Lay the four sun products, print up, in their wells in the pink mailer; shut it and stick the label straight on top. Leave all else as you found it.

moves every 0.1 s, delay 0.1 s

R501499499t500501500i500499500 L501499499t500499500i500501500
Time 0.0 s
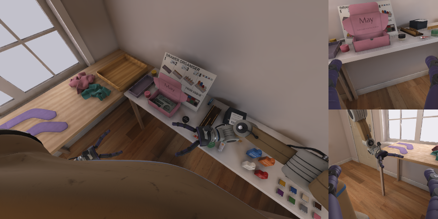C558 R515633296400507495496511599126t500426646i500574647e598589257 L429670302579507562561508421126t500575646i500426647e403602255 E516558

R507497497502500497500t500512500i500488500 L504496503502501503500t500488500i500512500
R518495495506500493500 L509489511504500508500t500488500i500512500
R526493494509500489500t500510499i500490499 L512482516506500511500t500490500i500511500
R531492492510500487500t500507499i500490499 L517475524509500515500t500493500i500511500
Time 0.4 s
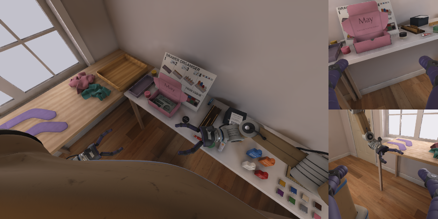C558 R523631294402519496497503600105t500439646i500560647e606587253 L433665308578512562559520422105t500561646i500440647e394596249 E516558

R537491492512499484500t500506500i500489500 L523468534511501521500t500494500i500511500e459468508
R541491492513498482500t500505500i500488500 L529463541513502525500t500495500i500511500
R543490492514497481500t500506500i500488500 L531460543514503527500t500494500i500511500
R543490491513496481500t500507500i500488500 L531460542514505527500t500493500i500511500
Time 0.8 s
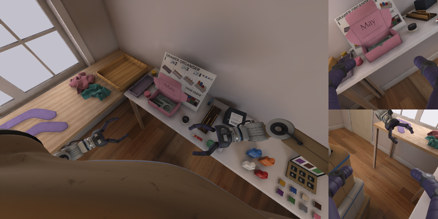C558 R537629292409542499493487599085t500446646i500547647e621579244 L443653323573526563546550426086t500555647i500452647e378582256 E516558

R545489490514495480500t500508500i500488500 L532458543513506528500t500492500i500510500
R543490490513495480500t500508500i500488500 L531460542512507528500t500492500i500505500
R543490490512494480500t500508500i500488500 L530460542512509529500t500492500i500504500
R543490491511494480500t500508500i500488500 L526461540512510529500t500492500
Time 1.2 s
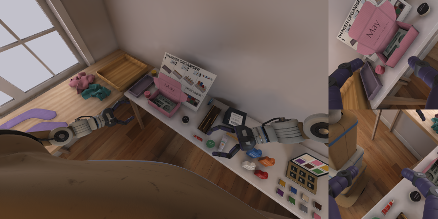C558 R559625288428569505478470593058t500457646i500531647e631567237 L457635345564545562506578437065t500543647i500461647e374573271 E516558

R543490491511493479500t500509500i500495500 L521462536512512530500t500501499i500506499
R542490490511492479500t500512500i500495500 L512468527511513531500t500491498i500520496
R543490490510491478500t500512500 L502471520511514532500t500495499i500507499
R541491490509492479500t500502500i500495499 L494477512510515530500t500498501i500494501
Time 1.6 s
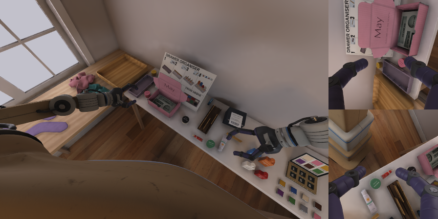C558 R576622285449585510460466585040t500469646i500526647e637556231 L461624355554559560465580452046t500536645i500474645e376568284 E516558

R541491491508492479500t500510497i500482494e508477491 L488481506508516530500t500502501
R542491491508491478500t500504499i500495499e507472494 L483484500507517530500
R542491491507490478500t500513497i500487496e506473493 L479487496506518530500
R542491490506490477500t500499502i500510503e504478494 L474489492505519530500
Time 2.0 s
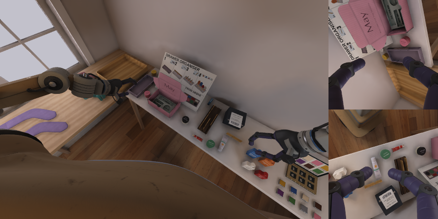C558 R597619281479596517437474573017t500480644i500513643e640545226 L453616356537574556420556479059t500538646i500463647e376561292 E516558

R542491490505491477500t500497502e503479495 L471491489503520529500
R542491491504491477500e503481495 L468493486501521529500
R542492491503491477500e502485497 L466495484500521528500
R538493491503491479500e501488496 L466496483499521527500e501483507
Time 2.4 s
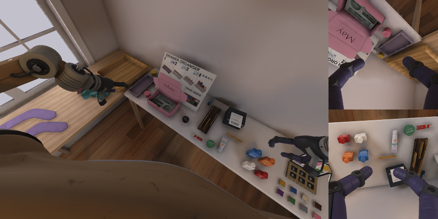C558 R614616278505597522424490564033t500475646i500524646e641537223 L441614351522583551403523505059t500538646i500463647e376554295 E516558

R535493492502492481500e500490497 L465496481498522528500e499480507
R525495494501495486500e500494500 L467496482497522526500e501481506
R511497497500498493500 L470497484496520524500e501481507
L473497485495519522500e502476508
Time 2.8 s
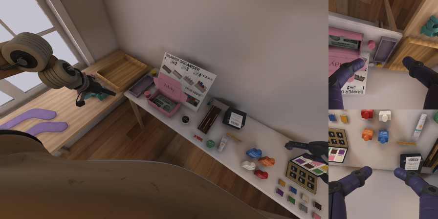C558 R625614276523594525418505557034t500475646i500525646e642535221 L426612345504589545408486536059t500538646i500463647e374545297 E516558

R500499499500500499500 L475497487495517519500e502474506
R500499499 L478498488495514516500e503477505
L486498492496508510500e502487505
Le503495504
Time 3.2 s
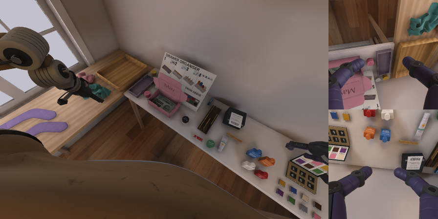C558 R625614276523594525418505557034t500475646i500525646e642535221 L417612340492591540422469555059t500538646i500463647e375536297 E516558

hold
L500499499500500500500
hold
hold
hold
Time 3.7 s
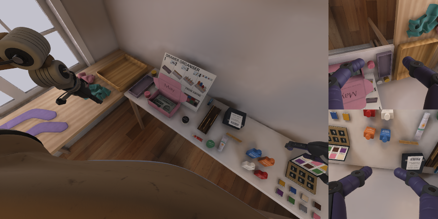C558 R625615276523594525418505557034t500475646i500525646e642535222 L417612340492591540423469555059t500538646i500463647e375536298 E516558

hold
R499498498 L500498498
hold
L500498498
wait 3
R500502498e500506499 L500501499e501502502
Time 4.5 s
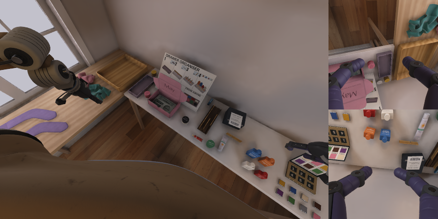C558 R625615276523594525418505557034t500475646i500525646e642535221 L417612340492591540423469555059t500538646i500463647e375536298 E516558

R500507498e500514499 L500506499e501506501
R500512499e501519500 L500512499e501513501
R500516499e500519501 L500517499e501517501
R499521499e500519502 L499521498e501519501
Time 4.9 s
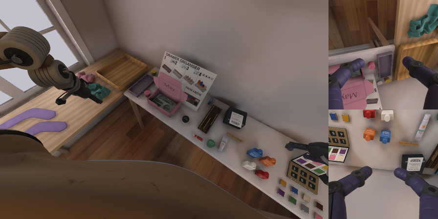C558 R625615276523594525418505557034t500475646i500525646e642537221 L417612340492591540423469555059t500538646i500463647e375536298 E516558

R499521499e500519501 L499521499e500519501
R500517499e501517501 L500517499e501518501
R500516499e500518500 L500516499e501518501
R500514499e501516501 L500514498e501517501
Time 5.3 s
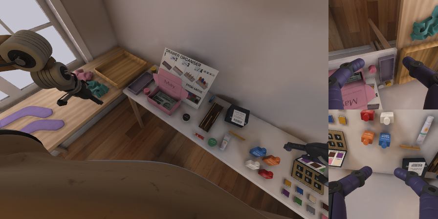C558 R625616276523594525418505557034t500475646i500525646e642537221 L417613340492591540423469555059t500538646i500463647e375536298 E516558

R500516499e500518501 L500517498e500517501
R499516499e500518501 L500516499e501517501
R499514499e500515501 L499513499e501514501
R500510499e500511501 L499510499e500511501
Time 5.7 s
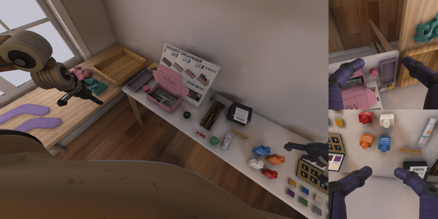C558 R625617276523594525418505557034t500475646i500525646e642538221 L417614340492591540423469555059t500538646i500463647e375537298 E516558

R500513498e500514500 L500513499e501515501
R500516499e500517501 L500516499e501518502
R500517499e500518501 L500517499e501518501
R499515499e501517501 L500515499e501517501
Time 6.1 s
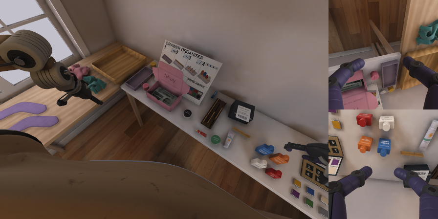C558 R625616276523594525418505557034t500475646i500525646e642538221 L417613340492591540423469555059t500538646i500463647e375537298 E516558

R499515499e500517501 L499515498e500516501
R500516499e500517501 L499516498e500517501
R500518499e500518501 L500518499e501519501
R500516499e500518501 L500516499e501518501
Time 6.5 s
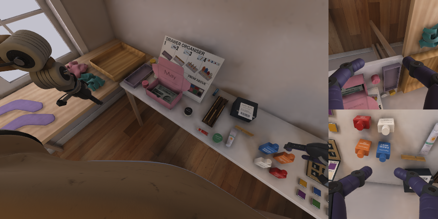C558 R625616276523594525418505557034t500475646i500525646e642538221 L417613339492591540423469555059t500538646i500463647e375537298 E516558

R500515499e500517501 L500515499e501516501
R499515499e501517501 L500515499e501517501
R499515499e500516501 L500515499e501517502
R500514499e501516501 L500514499e501515501
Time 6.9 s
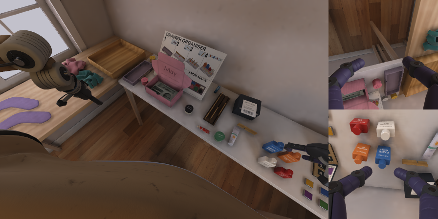C558 R625616275523594525418505557034t500475646i500525646e642538221 L417614339492591540423469555059t500538646i500463647e375537298 E516558

R500515499e501517501 L500515499e501516501
R500516499e500518501 L500516499e501519501
R499513499e500516501 L499514499e500517501
R499509499e500514501 L499509499e501514501
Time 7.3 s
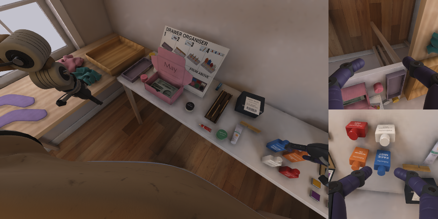C558 R625616275523594525418505557034t500475646i500525646e642537221 L417613339492591540423469555059t500538646i500463647e375537298 E516558

hold
hold
R500499499 L500499499
hold
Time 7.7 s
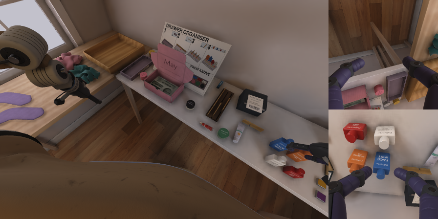C558 R625614275523594525418505557034t500475646i500525646e642536220 L417611339492591540423469555059t500538646i500463647e375535297 E516558

hold
hold
B503504500
B509511499
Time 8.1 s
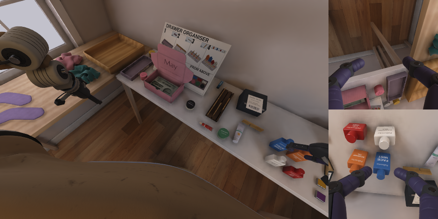C558 R625614275523594525418505557034t500475646i500525646e641536221 L417611339492591540423469555059t500538646i500463647e374535298 E516558

B516519499
B522527499
B528533498
B534540498
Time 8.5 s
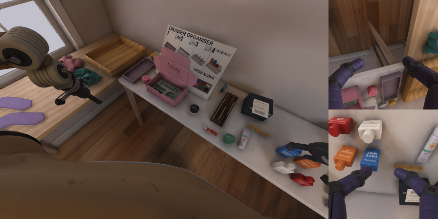C558 R624614276523594525418505557034t500475646i500525646e641536222 L417612340492591540423469555059t500538646i500463647e374535298 E516558

B537545498
B541550498
B543553497
B544554497
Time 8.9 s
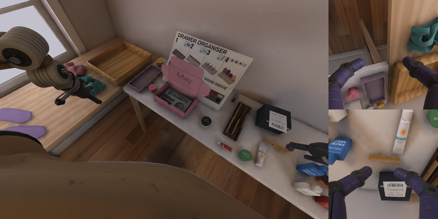C558 R625614275523594525418505557034t500475646i500525646e641536221 L417612339492591540423469555059t500538646i500463647e374535298 E516558

B544553498
B542550498
B539547497
B537544498
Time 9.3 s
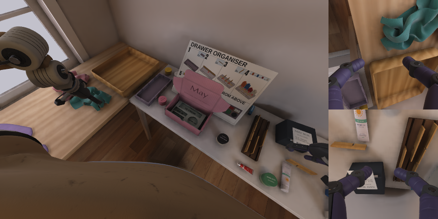C558 R625614275523594525418505557034t500475646i500525646e642536220 L417612339492591540423469555059t500538646i500463647e375535297 E516558

B533539498
B527532498
B520525499
B513516500
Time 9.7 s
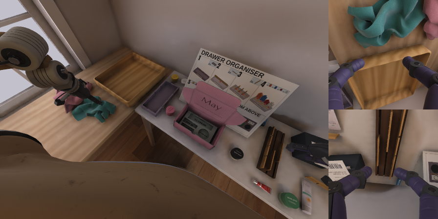C558 R625614274524594525418506557034t500475646i500525646e642536219 L417612338492592539423469555059t500538646i500463647e375535296 E516558

B506508500
hold
hold
hold
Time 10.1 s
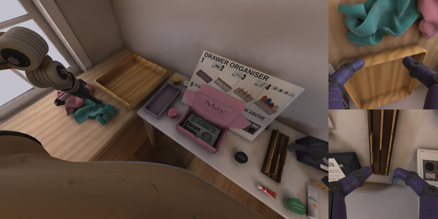C558 R625614275523594525418505557034t500475646i500525646e641536220 L417611339492591540423469555059t500538646i500463647e374535297 E516558

hold
hold
hold
hold
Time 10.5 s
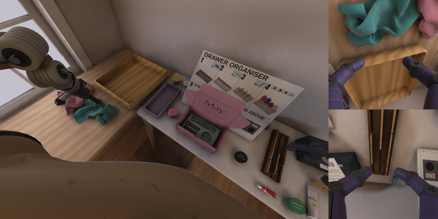C558 R625614275523594525418505557034t500475646i500525646e642536220 L417612339492591540423469555059t500538646i500463647e375535297 E516558

E495499
E475497
E443493
E409489
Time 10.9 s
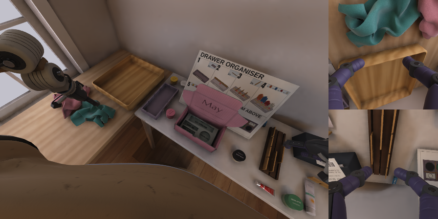C557 R621614286521594527413505550034t500475646i500525646e642536233 L408612331488591539418469548059t500538646i500463647e369535286 E511557

E383486
E371484
E375485
E395487
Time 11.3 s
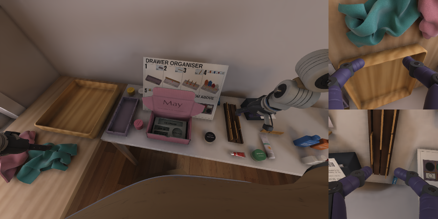C553 R573616341503594534400505495034t500475646i500525646e620538309 L370613264469591526405469496059t500538646i500463647e362537205 E478553

E431491
hold
hold
hold
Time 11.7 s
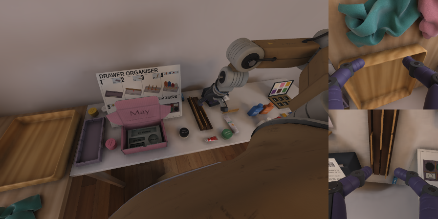C552 R553616352497594534403505477034t500475646i500525646e605538328 L367613240465591521407469479059t500538646i500463647e369537181 E468552

hold
hold
hold
R514505495498500499500
R528511491496501498500
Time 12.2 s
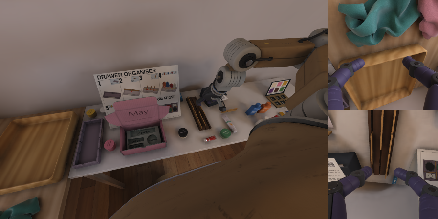C552 R555617351498594533403506477034t500475646i500525646e606538327 L367614240465591520407469479059t500538646i500463647e370537180 E468552

R540517487494501498500
R547521485493501498500
R551522484492501498500
R551521483492501497500
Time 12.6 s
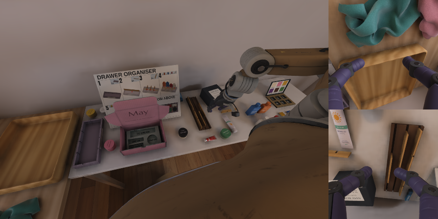C552 R573626346501597523403507478034t500475646i500525646e619539314 L366613240465591520407469479059t500538646i500463647e369537180 E468552

R550521483492501497500
R548521484493501497500e516499473
R539516488494501498500e511501480
R528511491496501499500
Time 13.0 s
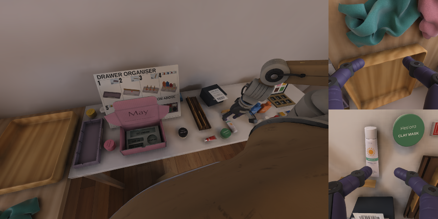C552 R594635339505599512403508479034t500475646i500525646e625538302 L366613240465591520407469479059t500538646i500463647e369537181 E468552

R514505495498501499500
R505501497499500499500
hold
hold
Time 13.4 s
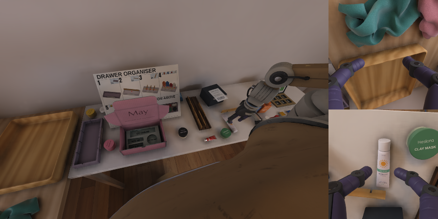C552 R597636338506599510403509479034t500475646i500525646e626538301 L366613240465591520407469479059t500538646i500463647e369537181 E468552

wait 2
R499499499
hold
R499498499
hold
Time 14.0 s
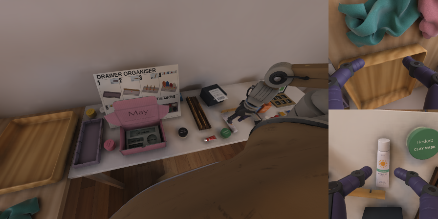C552 R596636338507599510403509479034t500475646i500525646e626538301 L366613240465591520407469479059t500538646i500463647e369537181 E468552

hold
hold
R501511501
R502522502
R503525502
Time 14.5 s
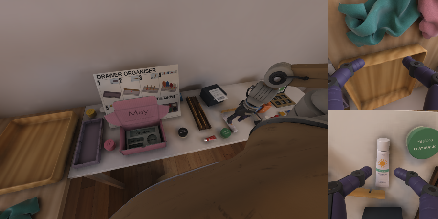C552 R596639339506599510403509479034t500475646i500525646e625539304 L366613240465591520407469479059t500538646i500463647e369537181 E468552

R502522501
R501517500
R501512500
R501507500
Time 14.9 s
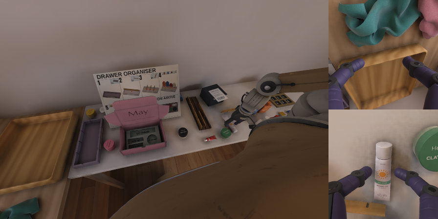C552 R597649340506599510403508479033t500475646i500524646e622540308 L366613240465591520407469479059t500538646i500463647e369537180 E468552

hold
hold
Ri500502502
Rt500506500i500497502
Rt500502500i500501501
